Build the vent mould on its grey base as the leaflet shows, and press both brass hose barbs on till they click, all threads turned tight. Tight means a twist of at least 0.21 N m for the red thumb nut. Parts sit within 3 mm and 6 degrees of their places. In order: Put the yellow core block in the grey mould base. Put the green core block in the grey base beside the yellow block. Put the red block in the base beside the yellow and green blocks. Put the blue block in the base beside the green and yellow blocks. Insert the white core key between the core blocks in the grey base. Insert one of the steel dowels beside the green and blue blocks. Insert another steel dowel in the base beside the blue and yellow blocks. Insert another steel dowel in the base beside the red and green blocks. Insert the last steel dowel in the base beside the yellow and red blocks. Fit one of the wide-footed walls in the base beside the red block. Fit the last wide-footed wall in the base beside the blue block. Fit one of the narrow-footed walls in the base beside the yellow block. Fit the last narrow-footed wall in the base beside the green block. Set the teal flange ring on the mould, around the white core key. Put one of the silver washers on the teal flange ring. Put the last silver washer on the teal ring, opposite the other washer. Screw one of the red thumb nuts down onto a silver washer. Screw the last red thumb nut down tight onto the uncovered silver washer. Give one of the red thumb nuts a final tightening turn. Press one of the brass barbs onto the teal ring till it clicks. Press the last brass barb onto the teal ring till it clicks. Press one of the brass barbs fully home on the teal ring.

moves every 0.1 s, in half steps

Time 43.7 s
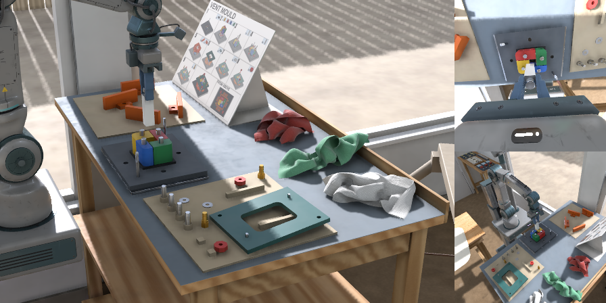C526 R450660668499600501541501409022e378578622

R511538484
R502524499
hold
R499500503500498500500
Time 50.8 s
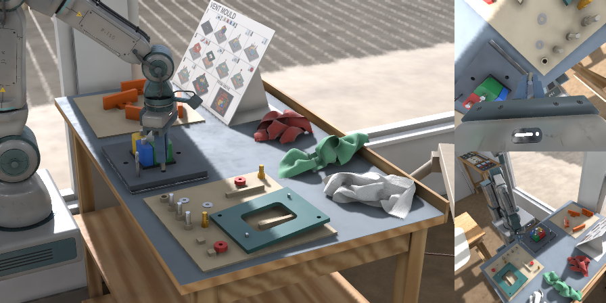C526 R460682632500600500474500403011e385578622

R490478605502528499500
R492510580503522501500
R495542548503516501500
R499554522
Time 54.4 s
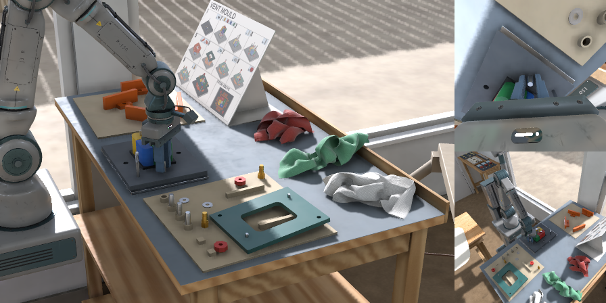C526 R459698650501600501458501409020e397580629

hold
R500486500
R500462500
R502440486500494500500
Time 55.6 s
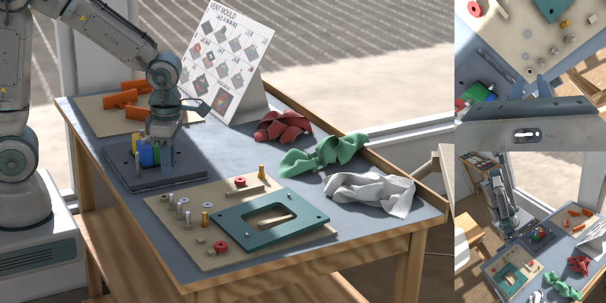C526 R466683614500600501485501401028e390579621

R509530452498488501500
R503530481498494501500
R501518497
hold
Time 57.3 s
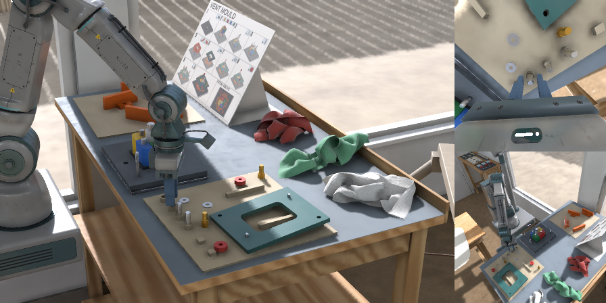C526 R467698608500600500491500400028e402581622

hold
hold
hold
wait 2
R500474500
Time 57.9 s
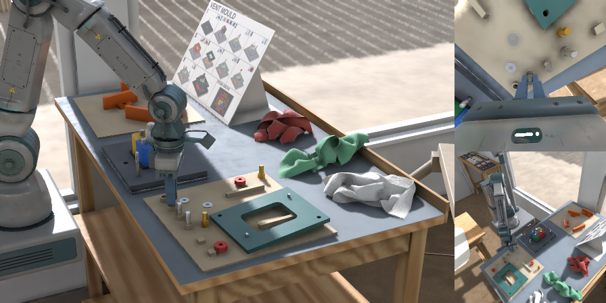C526 R467698608500600500491500400011e402581622

R498448501
R491418510
R483408527
R467420554
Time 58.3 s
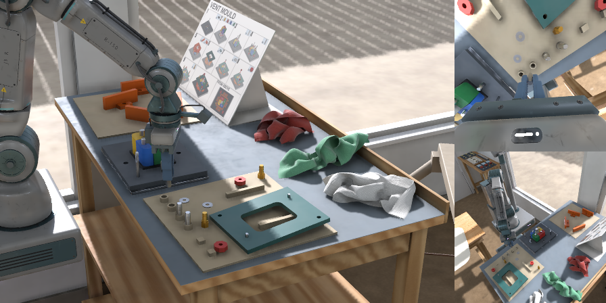C526 R465682612500600500491500400011e391579620

R450444579
R440470597
R436482603
R436488603
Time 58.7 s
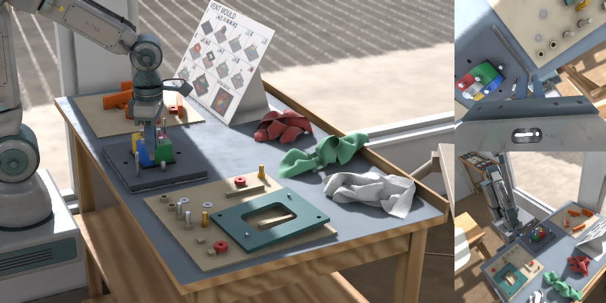C526 R453676631500600500491500400011e376578619

R436488603
R436486603
R438490602
R441508594
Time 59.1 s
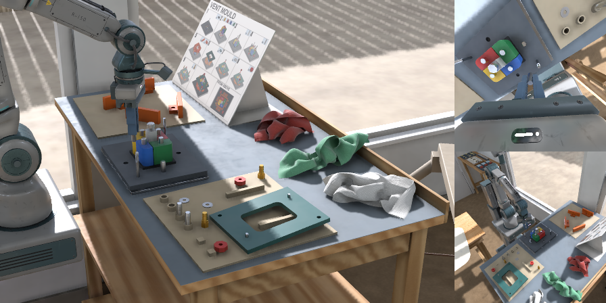C526 R441674651500600500491500400011e368578617

R447528583
R464554557
R481568532
R494566511503500501500
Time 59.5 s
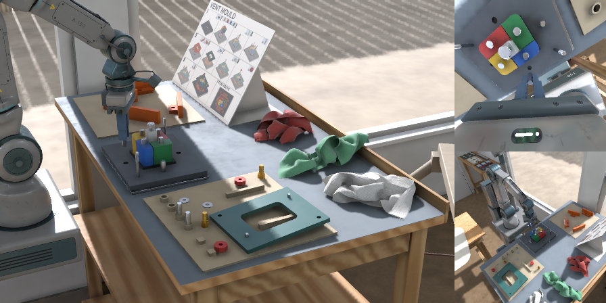C526 R434685661500600500491500400011e372578619

R500550504
R500528500
hold
hold
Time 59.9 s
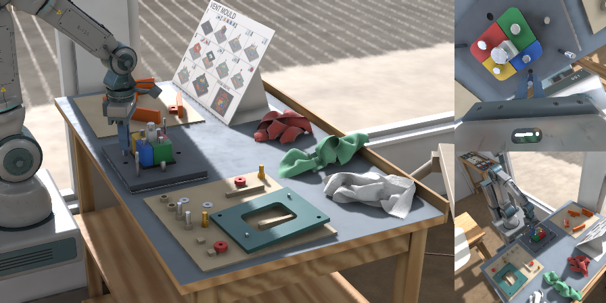C526 R434690661500600501491501400011e376578621

hold
hold
R502518499
R502534499
R500536500
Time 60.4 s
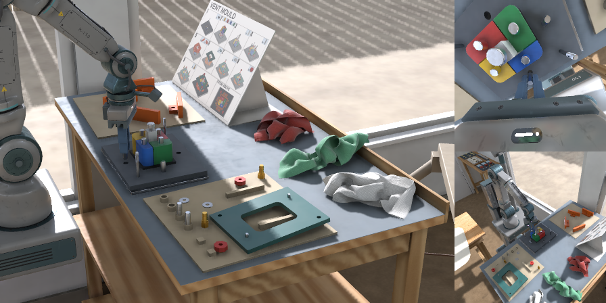C526 R434693661500600501491501400011e378578623

R500524500
hold
R499506498
hold
hold
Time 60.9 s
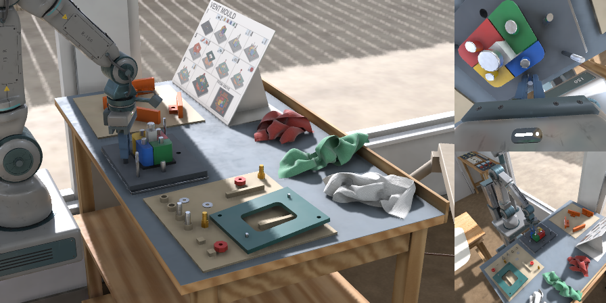C526 R434696661500600501491501400011e380578624

R500514500
R500524500
R499532498
R499536498
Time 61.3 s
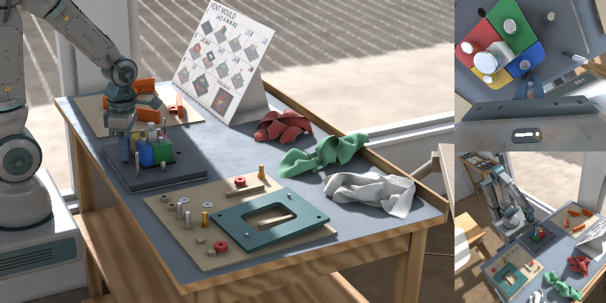C526 R434697661500600501491501400011e382578625

R499530498
hold
hold
R499506498
R499498498
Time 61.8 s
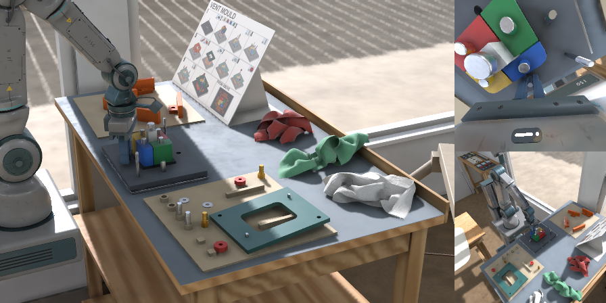C526 R434699661500600501491501400011e383578625

hold
hold
R499496498498500501510
R499496498498500501508
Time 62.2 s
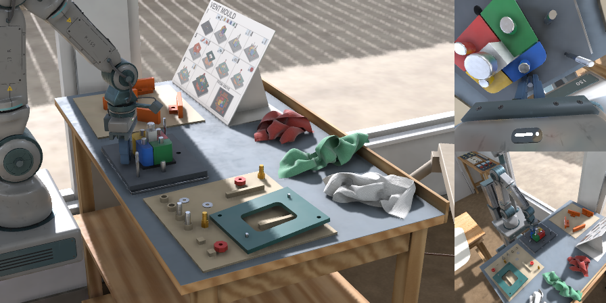C526 R434699661500600501491501400020e383578625

hold
R500500500
R501498502
R500478500
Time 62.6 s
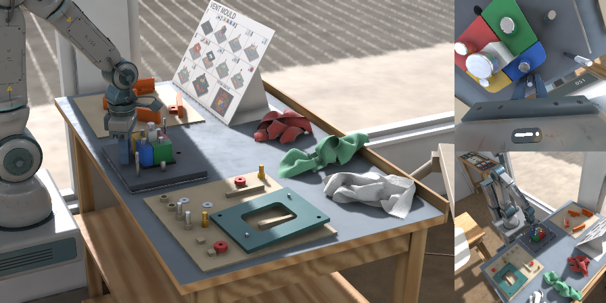C526 R434699661500600500491500400019e383578625

R500454500
R502428495
R508414488500500500509
R522420462
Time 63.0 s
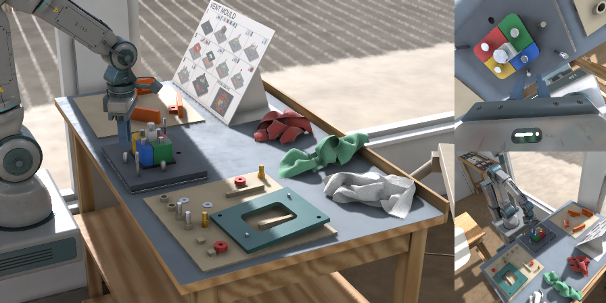C526 R435684659500600500491500400028e374578620

R538438437
R551468416
R555490408
R558504404
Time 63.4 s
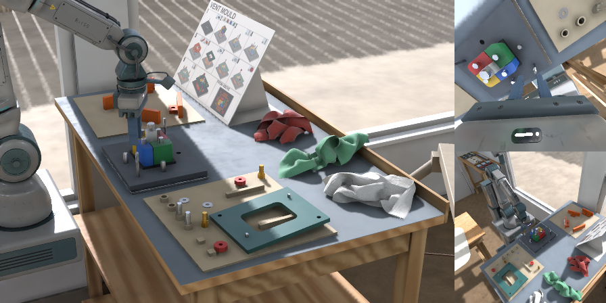C526 R445678643500600501491501400028e371578618

R558504404
R558504404
R558504404
R558504404
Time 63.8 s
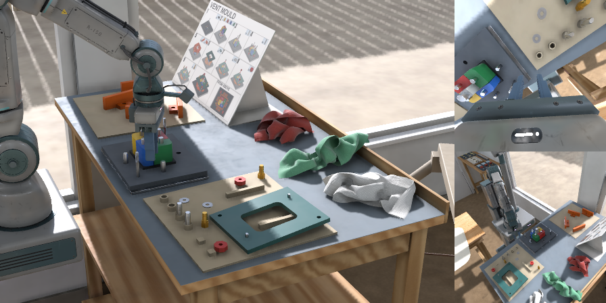C526 R457679624499600501491501400028e378578619

R558504404
R558504404
R557508407
R550520419
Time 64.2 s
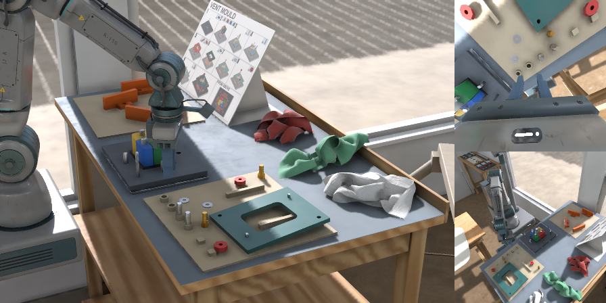C526 R468680605499600501491501400028e391579620

R538534437
R522542462
R510538483
R501524497
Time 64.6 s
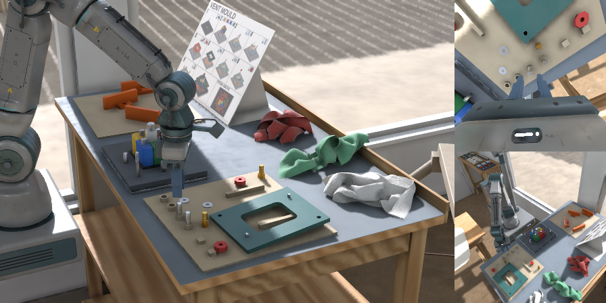C526 R472688598499600501491501400028e401581620

R500508500
hold
hold
R501516502
R501532502
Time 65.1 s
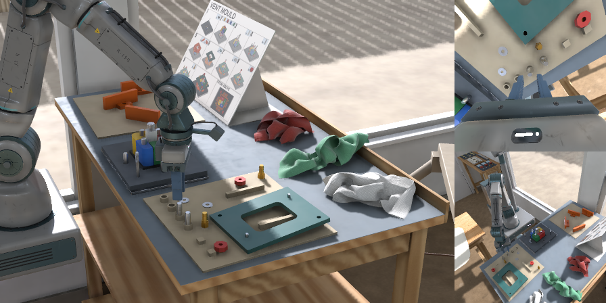C526 R472690598500600500491500400028e402581620

R501542502
R502540499
R500532500
R500524500
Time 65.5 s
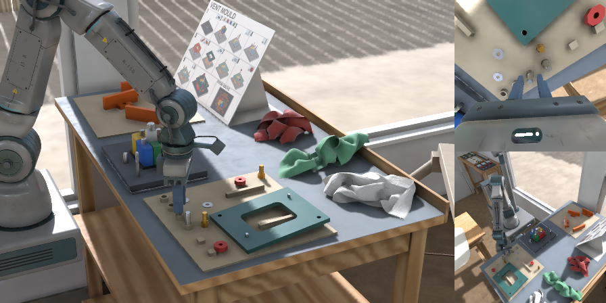C526 R472697598500600500491500400028e407583620

hold
R500506500
hold
R500500500500500500472
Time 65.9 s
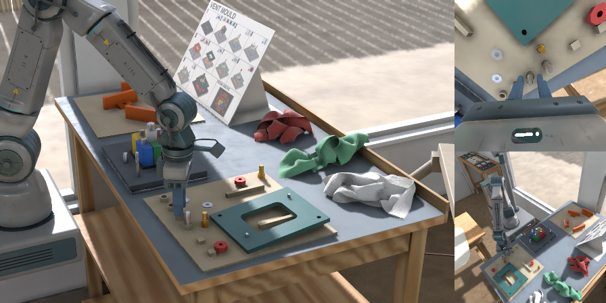C526 R472699598500600500491500400025e409583620

hold
hold
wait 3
R501476502
R500452504
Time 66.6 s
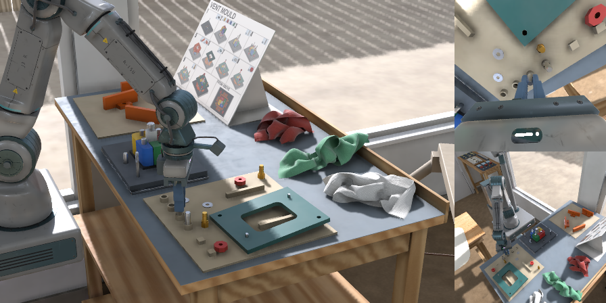C526 R473696598500600500491500400011e408583620

R497430523
R495426548
R494442581
R491466603
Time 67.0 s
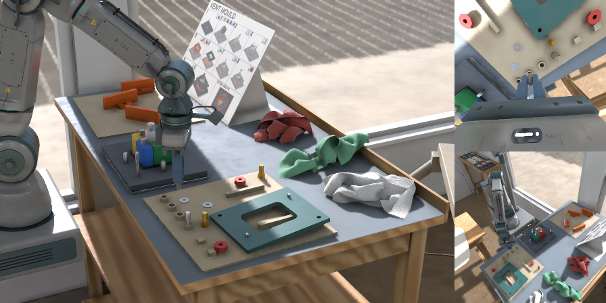C526 R471683610500600500491500400011e397580621

R491482613
R490486616
R490486616
R492486615
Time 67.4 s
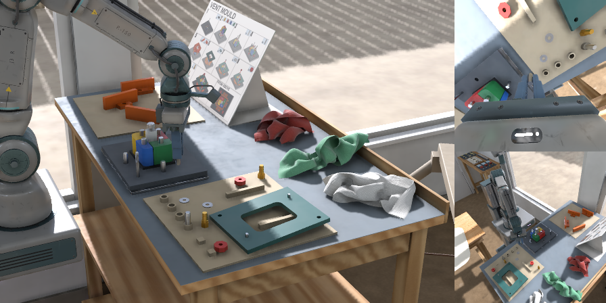C526 R470680633500600500491500400011e393579624

R492486615
R492486615
R490486616
R491488613
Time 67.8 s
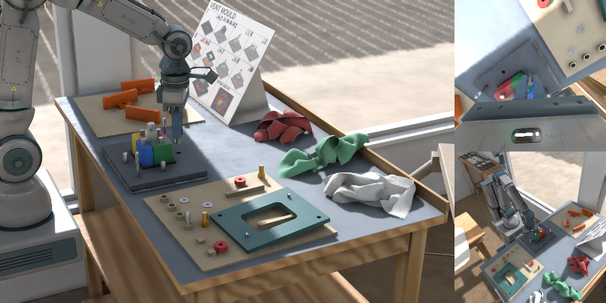C526 R468677656500600500491500400011e393579628

R489496610
R492512602
R495538577
R498558549
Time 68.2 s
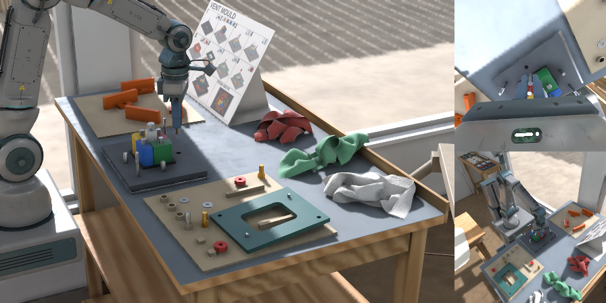C526 R466682674499600500491500400011e398581634

R497560523
R499546507
R500524500
hold
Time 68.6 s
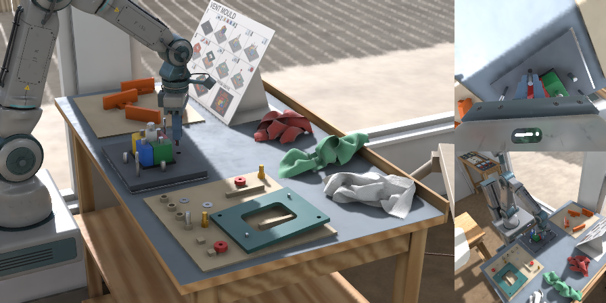C526 R466690676500600500491500400011e403583637

hold
R500500500
hold
R500510500
R500524500
R500534500499500503500
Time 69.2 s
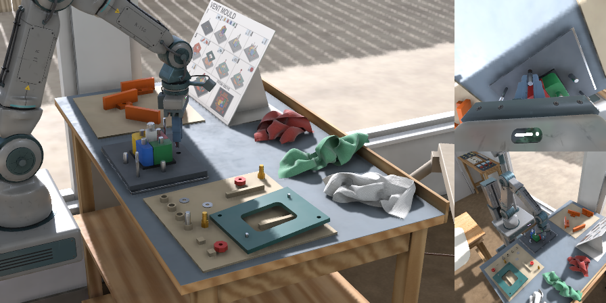C526 R466692676500600500491500400011e404583638

R500530500
R500518500
hold
hold
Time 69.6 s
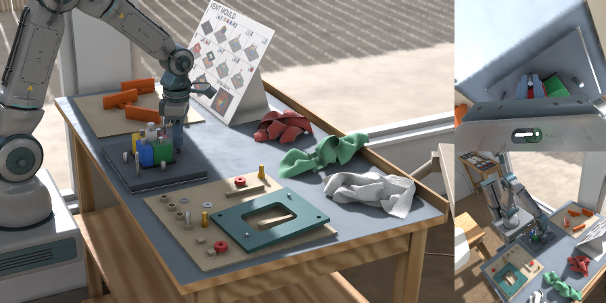C526 R466696676499600500491500400011e406584640

R499514498
R497524499
R497532499
R497532499
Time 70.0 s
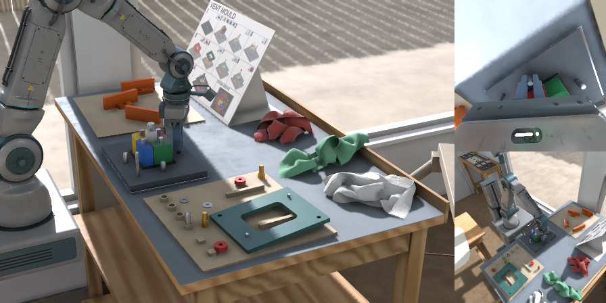C526 R466698676499600500491500400011e407585640

R497528499
hold
hold
R499508498
R499498498
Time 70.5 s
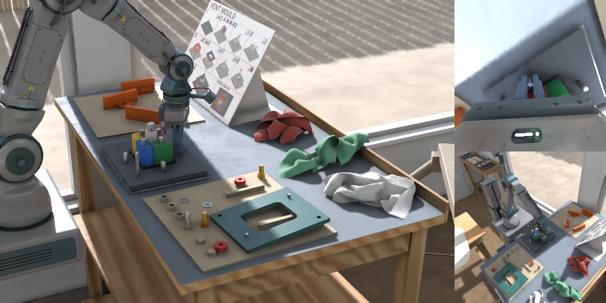C526 R466699676499600500491500400011e408585641

R497496499
hold
hold
R497496499500500500510
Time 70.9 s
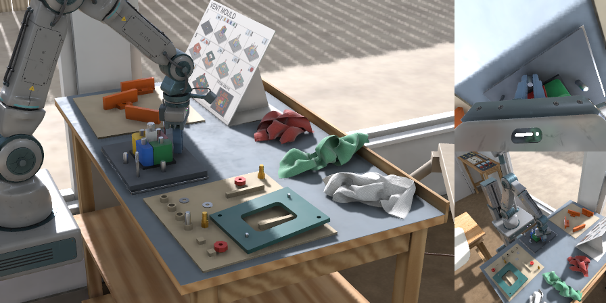C526 R466699676499600500491500400011e408585640

R497496499500500500508
hold
hold
R503486501
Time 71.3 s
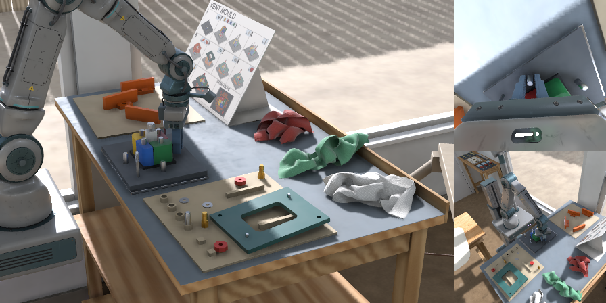C526 R466699676499600500491500400019e407585640

R502462499
R502434490
R504414474500496500500
R509420446500494500509
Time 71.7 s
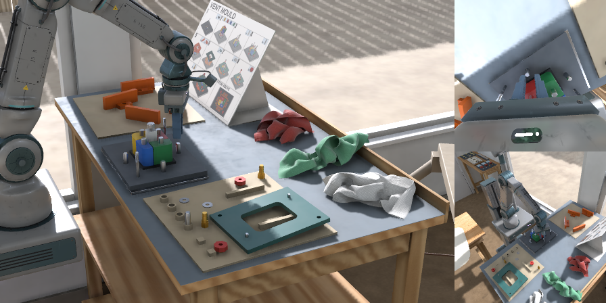C526 R467685673499600500493500400023e402582636

R511448412500494500500
R514480389500494500500
R514496378498494501500
R516502377498494501500
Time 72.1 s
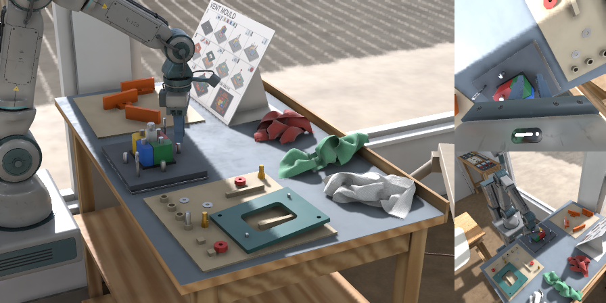C526 R469680651499600500497500400028e396580629

R516502377500494500500
R516502377500494500500
R514504378500494500500
R515504380500494500500
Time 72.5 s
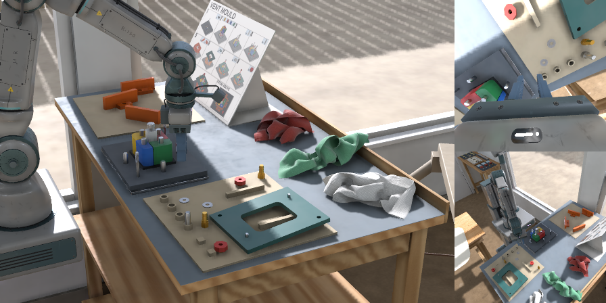C526 R472681626499600501501501400028e395580624

R516504377500494500500
R516502377497494499500
R516502377497494499500
R516506383499494498500
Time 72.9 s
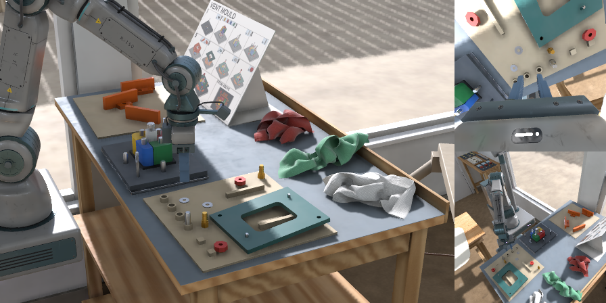C526 R475681602500600500506500400028e399580621

R514516393500494500500
R511526421
R506534454498496501500
R502532484
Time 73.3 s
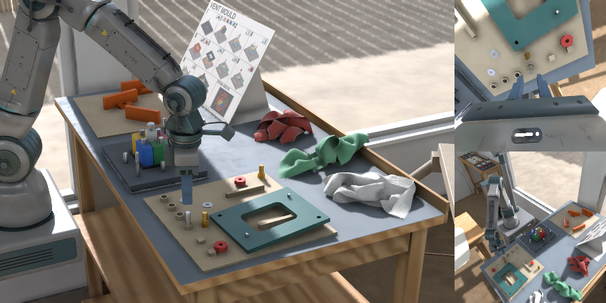C526 R477687588499600501509501400028e407583617

R500518496
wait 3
R501500502
hold
R501500502
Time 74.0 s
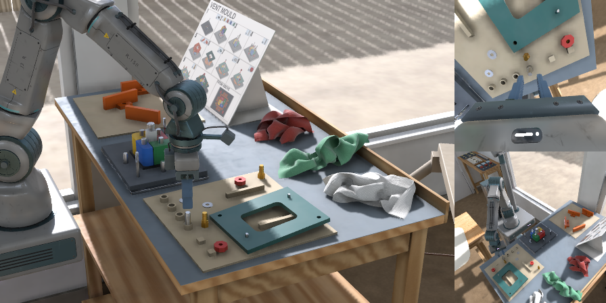C526 R477688588499600500509500400028e409583617

hold
hold
R501514502
R501530502
R501542502
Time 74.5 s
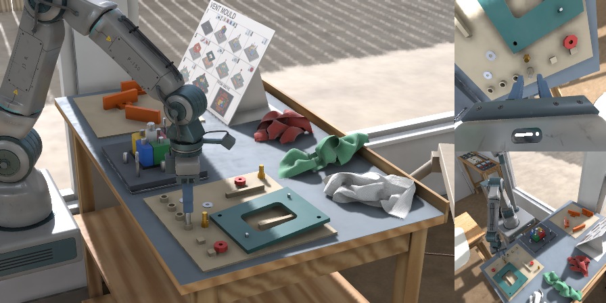C526 R478692588499600500509500400028e410584617

R500540500
R498532501
R500522500
R500512500
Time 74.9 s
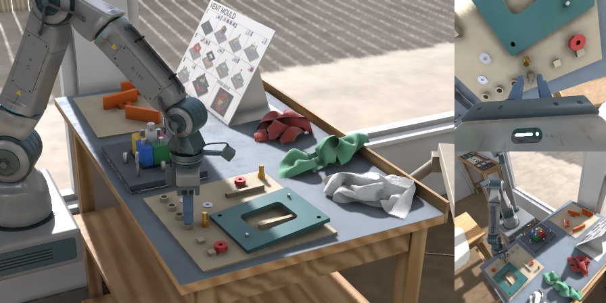C526 R478698588499600500509500400028e414585617

hold
hold
R497500499499500498472
hold
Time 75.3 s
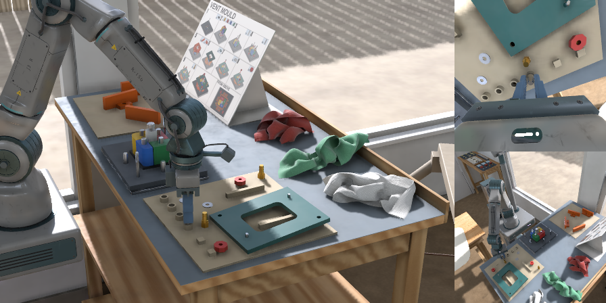C526 R477698588500600500509500400011e414585617

R500500500
hold
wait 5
R499498498
hold
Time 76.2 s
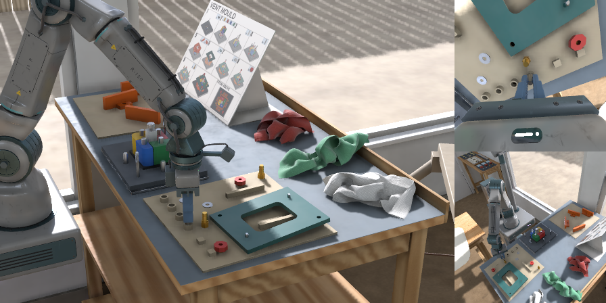C526 R477698588500600500509500400011e414585617

hold
hold
R500476500
R500448500
R496416506500498500500
